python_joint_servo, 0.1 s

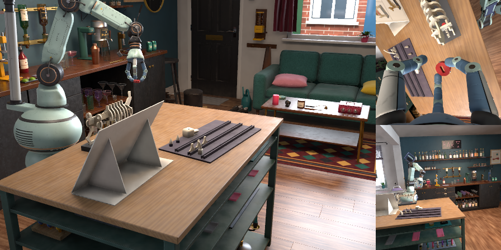R joints 55 11 107 -22 63 -75, 165 -404 274, -35 -20 -92, 79 46 -40, 42, tips 0 -34 146, 19 12 146, -27 15 148. Torso joints 307. Base. Camera -1470 -1529 683, 85 43 -32, 45 -89 0
arm.servo_j([0.960, 0.189, 1.866, -0.376, 1.100, -1.302])
arm.gripper.move(0.042)
arm.move_thumb(0.000, -0.034, 0.146)
arm.move_index(0.019, 0.012, 0.146)
arm.move_middle(-0.027, 0.015, 0.148)
torso.move(0.307)
base.move(0.000, 0.000, 0.000)

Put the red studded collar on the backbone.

arm.servo_j([0.955, 0.195, 1.860, -0.378, 1.103, -1.298])
arm.gripper.move(0.027)
arm.move_index(0.016, 0.012, 0.145)
arm.move_middle(-0.024, 0.014, 0.148)
base.move(-0.038, 0.000, 0.000)
